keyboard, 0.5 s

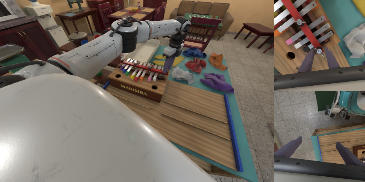R 393 85 -114, 0 100 0, -74 0 67, 128. L 208 405 508, 0 100 0, 74 0 67, 40. Base. Head 42 52. Camera 582, 0 78 62, 100 0 0

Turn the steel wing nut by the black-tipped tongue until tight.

L> x40
